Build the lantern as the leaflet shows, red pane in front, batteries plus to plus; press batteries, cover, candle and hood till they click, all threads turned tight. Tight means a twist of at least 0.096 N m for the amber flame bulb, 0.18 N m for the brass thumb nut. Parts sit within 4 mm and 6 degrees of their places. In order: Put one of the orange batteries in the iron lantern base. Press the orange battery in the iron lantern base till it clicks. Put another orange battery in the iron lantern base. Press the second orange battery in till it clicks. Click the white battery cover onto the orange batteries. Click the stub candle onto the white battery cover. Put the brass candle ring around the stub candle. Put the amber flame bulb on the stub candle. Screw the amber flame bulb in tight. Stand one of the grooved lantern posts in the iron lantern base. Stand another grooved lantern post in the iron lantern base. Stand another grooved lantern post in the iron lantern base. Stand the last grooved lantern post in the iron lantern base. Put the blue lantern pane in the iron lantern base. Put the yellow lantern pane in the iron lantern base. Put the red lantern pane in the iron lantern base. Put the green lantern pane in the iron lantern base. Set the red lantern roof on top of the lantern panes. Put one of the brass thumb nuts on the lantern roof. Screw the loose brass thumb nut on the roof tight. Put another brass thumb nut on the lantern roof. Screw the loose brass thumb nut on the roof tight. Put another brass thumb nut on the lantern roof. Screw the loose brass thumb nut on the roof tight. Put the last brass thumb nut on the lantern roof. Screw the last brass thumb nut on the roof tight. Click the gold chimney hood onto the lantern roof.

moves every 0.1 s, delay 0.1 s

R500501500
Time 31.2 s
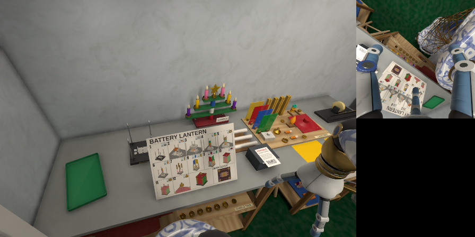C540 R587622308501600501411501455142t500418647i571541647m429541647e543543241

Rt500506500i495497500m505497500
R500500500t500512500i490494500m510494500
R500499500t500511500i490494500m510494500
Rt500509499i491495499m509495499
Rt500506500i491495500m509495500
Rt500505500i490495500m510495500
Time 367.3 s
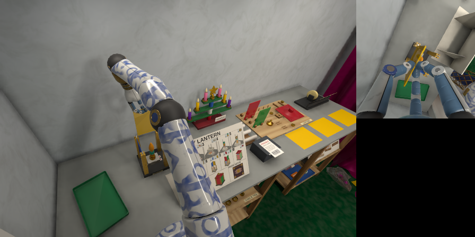C540 R460626415523596517542506409000t500490647i505503646m495504646e498575340

hold
hold
hold
R504501497
hold
R504500497
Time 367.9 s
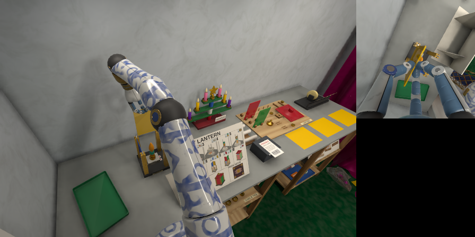C540 R460626415523596517542506409000t500490647i505503646m495504646e498574340

hold
hold
R502502499
R501504500500501500500
R500505500
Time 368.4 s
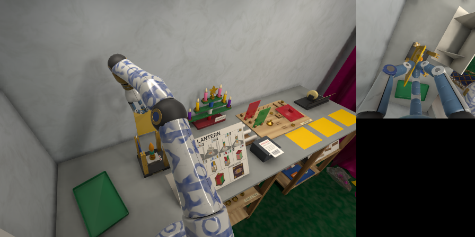C540 R460626415523596517541506409000t500490647i505503646m495504646e498574340

R500506499
R502505499
R503504499
hold
hold
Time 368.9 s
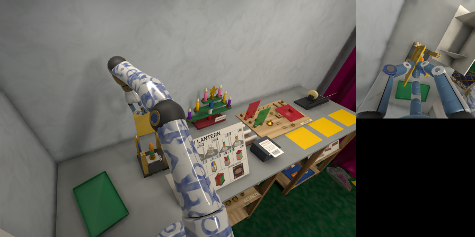C540 R460628415523596516541506409000t500490647i505503646m495504646e498575340

R502501498
hold
hold
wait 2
R503501497
R503501497501500501500
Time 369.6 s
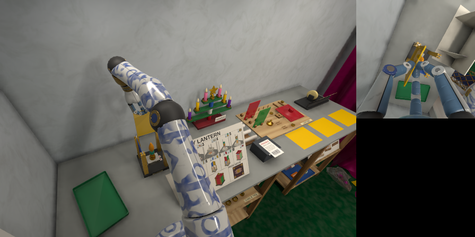C540 R460628415523596516541506409000t500490647i505503646m495504646e498576340

R504500496
R504500495501500501500
R503501495501500501500
R502503497
R502504499
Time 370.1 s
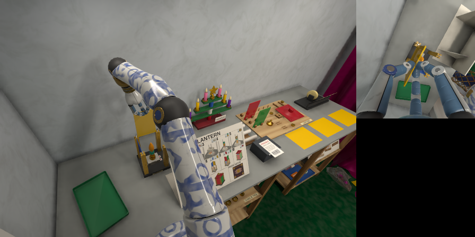C540 R460628414522596518541508409000t500490647i505503646m495504646e501572339

R502505499
R502505498
R503505498
R503506499
R502506499
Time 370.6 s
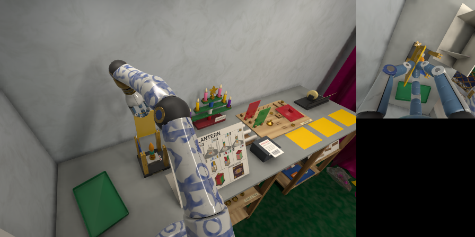C540 R460631414522596518541508409000t500490647i505503646m495504646e501572339

R502506498
R502506498
R502505499
hold
hold
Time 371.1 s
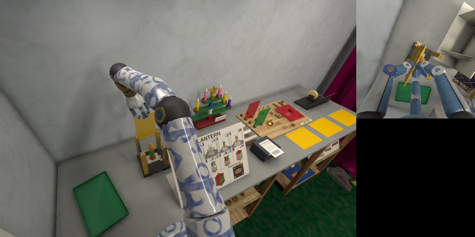C540 R460633414522596518541508409000t500490647i505503646m495504646e501572339

hold
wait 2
R502505498
R502511498
R502519499
R502524499
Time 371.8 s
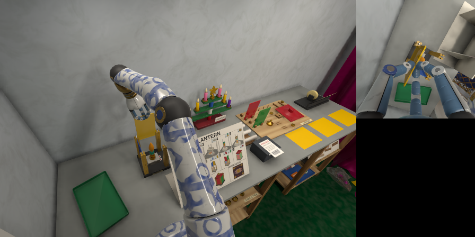C540 R460636414522596518541508409000t500490647i505503646m495504646e502573340

R502528499
R502529499
R502530499
R503531499
R502531499
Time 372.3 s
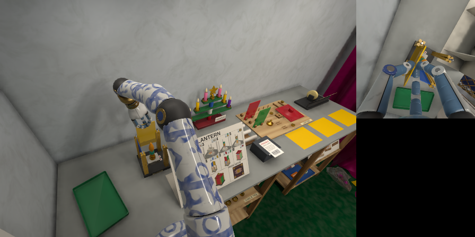C540 R460650414522596518541508409000t500490647i505503646m495504646e502576342

R502530499
R502527499
R502523499
R502517499
R502511498
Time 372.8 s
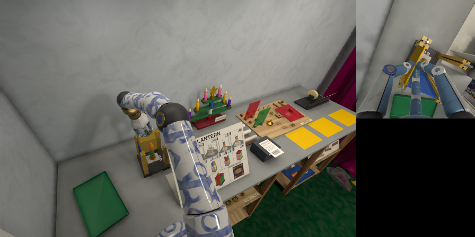C540 R460665414522596518541508409000t500490647i505503646m495504646e501581344

R502507499
R502505499
hold
hold
hold
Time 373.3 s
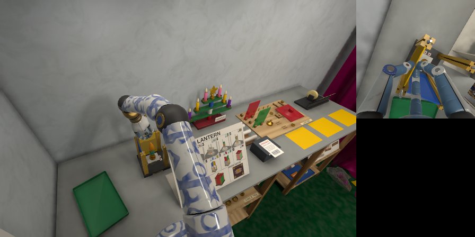C540 R460669414522596518541508409000t500490647i505503646m495504646e501582345

hold
hold
R501502499
R501505499
hold
R502505499
hold
R502505499499500499500
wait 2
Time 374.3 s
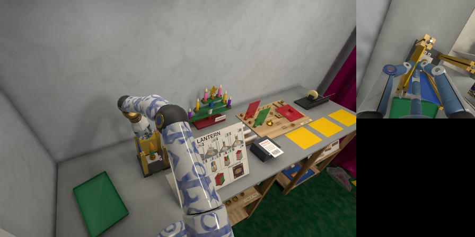C540 R460669415523596518541508409000t500490647i505503646m495504646e500583345

R503503498t500516490i481489485m518489486
R504501497500500500500t500516491i481489486
R504501498t500506497i493496496m507496496
R504501498t500499500i501501500m500501500
Rm499501500
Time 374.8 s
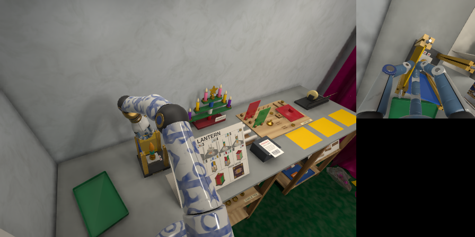C540 R460669414523596518541508409000t500489647i506503646m494503646e501582345

Rt500499500i502502500m498502500
Rt500499499i502502500m498502500
Rt500496499i506504500m495503500
Rt500496499m495503500
hold
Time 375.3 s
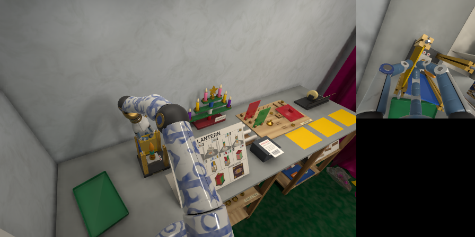C540 R461669414523596518541507409010t500484647i510506646m490506646e501582345

Rt500500501m497501501
R502497499t500502501
R503484499500501501500t500502500
R505473498500505501500t500500499i502501500m498501500
R511477494500515501500e497498499
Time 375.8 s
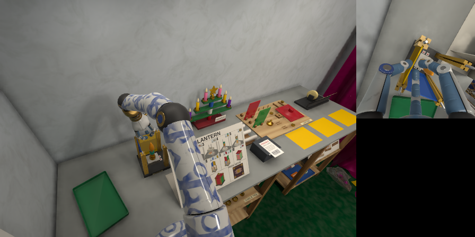C540 R461664414523596518539508408015t500484647i513508646m487508647e501580344

R516487491499525501500
R519495490498530501500t500499500
R520497489498531501500
R518498489499532501500
R516497491499531501500
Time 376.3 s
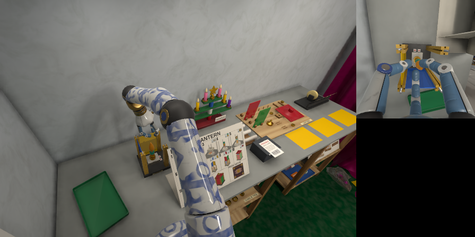C540 R469659409526597504492506401018t500483646i515509646m485509646e504577344

R513497492499531502500
R511497492499531502500
R509497493499531502500
R507497495500531502500
R507498497500531502500
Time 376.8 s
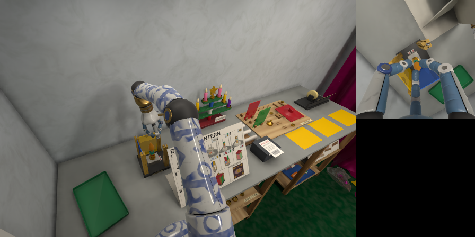C540 R474657405520597489438504422019t500482646i515509646m485509646e507577344

R506497498500530502500
R504497500500530502500
R503497502501531502500
R503498504501531502500
R503497506501531502500
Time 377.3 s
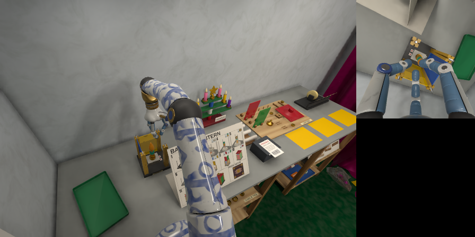C540 R475655405508598482405502468019t500482646i515509646m485509646e510577345

R503497508501531501500
R504498510501531501500
R505498512502531501500
R505497513502530502500
R506497515502530501500
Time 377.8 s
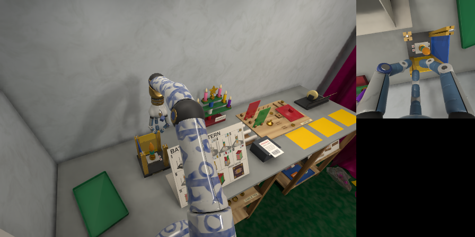C540 R476653411496598483403500525019t500482646i515509646m485509646e512579346

R508497516502531501500
R509497517502531500500
R511497518503531500500
R511499519503531500500
R511501518502529500500
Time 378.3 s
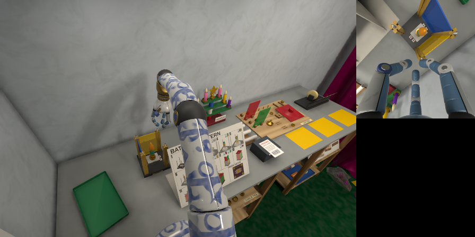C540 R480651421487599492433497574019t500482646i515509646m485509646e513581348

R509508513502520500500
R505514507501510500500
R503511501501504500500
hold
R502501499
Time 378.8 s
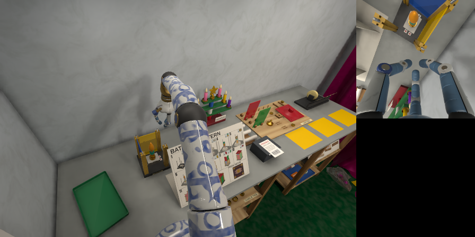C540 R482655426486599497454496589019t500482646i515509646m485509646e514584349

hold
hold
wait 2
B500499500
B500495500
B500490500
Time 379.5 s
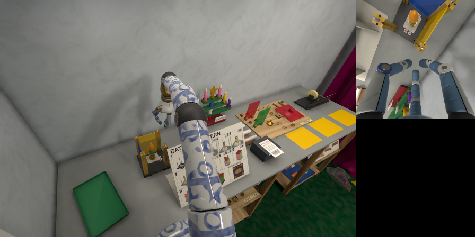C540 R482655426486599497454496589019t500482646i515509646m485509646e514584349

B500485500
B500480500
B499473498
B499468498
B500465500
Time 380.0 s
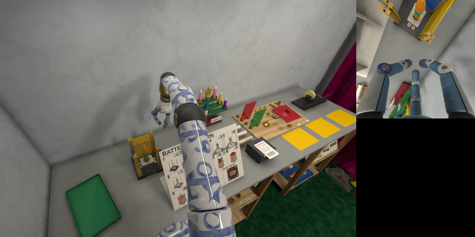C540 R479655426486599498454495589019t500482646i515509646m485509646e508585350

B500462501
B499458500
B499454500
B499450500
B499447500
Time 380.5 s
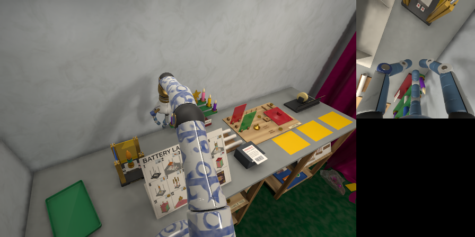C540 R478656426486599497454496589019t500482646i515509646m485509646e511585351

B499444500
B499442499
B499440499
B499438500
B499437500
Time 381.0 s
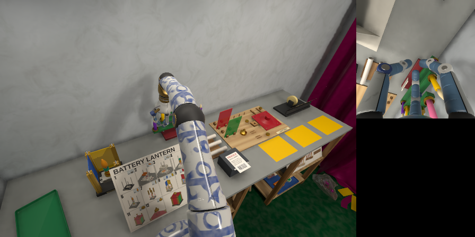C540 R478656426486599497454496589019t500482646i515509646m485509646e511585351

B499436499
B499436499
B499436500
B499437500
B500439499
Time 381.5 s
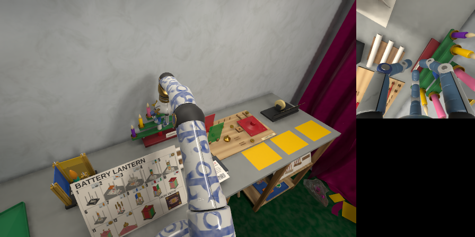C540 R478656426486599497454496589019t500482646i515509646m485509646e508585349

B500440499
B499441500
B499444500
B499447499
B499450499
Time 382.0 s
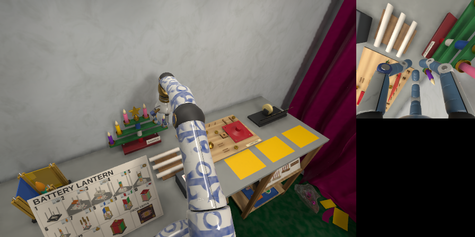C540 R478656426486599497454496589019t500482646i515509646m485509646e511585351

B499454500
B499457500
B500462500
B500466500
B500471500
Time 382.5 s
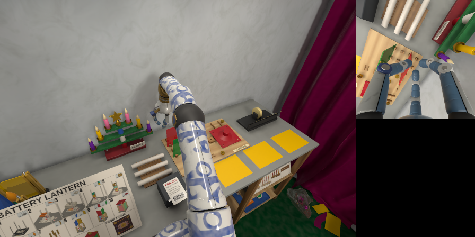C540 R478656426486599497454496589019t500482646i515509646m485509646e508585349

B499475500
B499480499
B500486500
B500491500
hold
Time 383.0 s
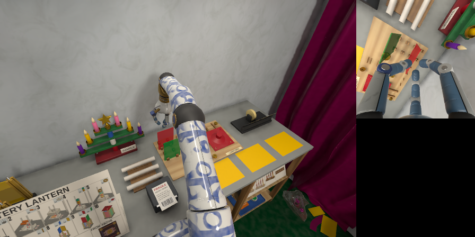C540 R478656426486599497454496589019t500482646i515509646m485509646e508585349

hold
hold
hold
hold
hold
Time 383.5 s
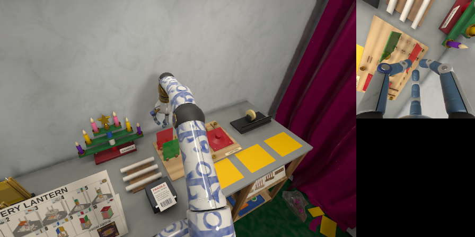C540 R478656426486599497454496589019t500482646i515509646m485509646e508585349

R502516508
R504529516
R504525513
hold
hold
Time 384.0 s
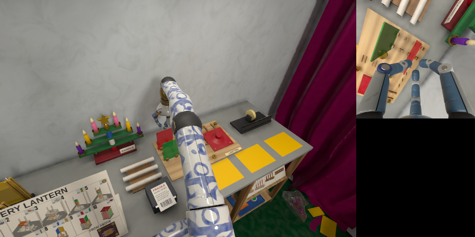C540 R480664430486599497454496589019t500482646i515509646m485509646e508596352

R500501500500500500500
hold
hold
hold
hold
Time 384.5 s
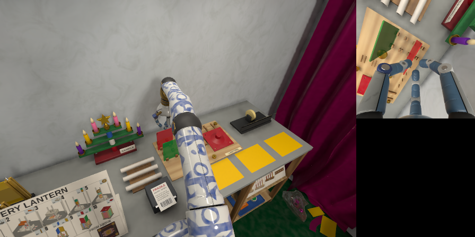C540 R480664430486599497454496589019t500482646i515509646m485509646e507597353

hold
R498501501
hold
hold
hold
R501510498
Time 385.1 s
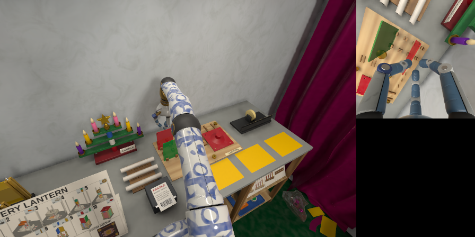C540 R479664431486599497454496589019t500482646i515509646m485509646e507598353

R502519497501500501500
R503521497
R502518498
R500513500
R500508500
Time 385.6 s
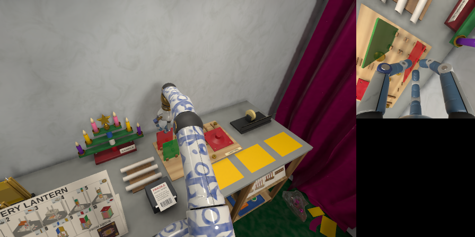C540 R480671430485599498454495589019t500482646i515509646m485509646e508596353

hold
hold
R500501500
Rt500504500i497498500m504498500
hold
Rt500504500i496498500m504497500
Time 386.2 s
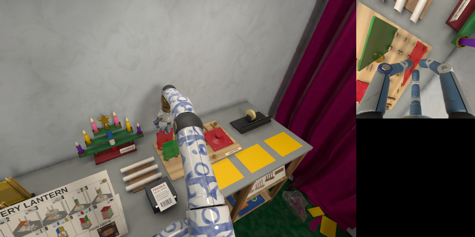C540 R480673430485599498454495589016t500484646i514508646m486508647e508597353

Rt500505500i496498500m504497500
Ri496498500m504497500
Rt500504500i496498500m505498500
Rt500499500i496497500m501500500
Ri496497500
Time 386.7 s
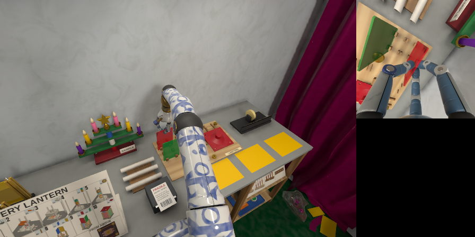C540 R480673430485599498454495589005t500489647i509506647m491506647e508597353

Ri495497499m499500499
Rt500503499i498498499m503497499
Rt500507497i495496496m507495496
Rt500510496i491494494m511493494
Rt500510495i490494493m511493493
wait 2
R500496500t500512494i487491491m514491491
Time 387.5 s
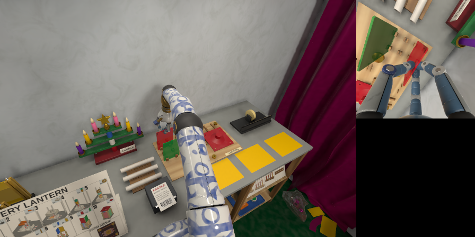C540 R480673430485599498454495589001t500490646i506504646m493504646e508597353

R499489498i486491490m515491490
R492478492
R482471485m515491490
R472472476t500513493
R465478470499500499500
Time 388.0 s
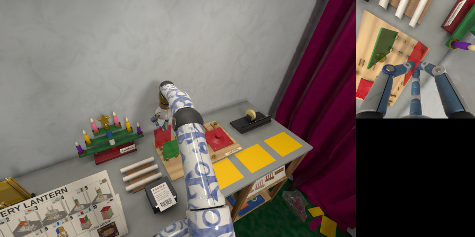C540 R476665427485599498454494589000t500490646i506504646m494504646e507589351

R462481467498500499500
R461482467
R461481467498500500500
R461481467
R461482467498500499500
